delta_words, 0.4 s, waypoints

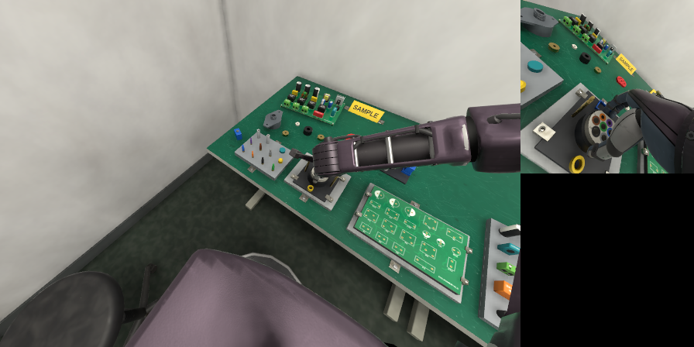R 189 448 294, 1 100 1, 61 -1 79, 55, tips 13 2 105, 20 70 105, 5 69 105, -8 34 49, -18 34 44. Base. Camera 1254, 0 84 54, 100 0 0

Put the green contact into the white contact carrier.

R up 6 tipaway 0 open 7t500501500i500507500m500508500r500501506l501499504
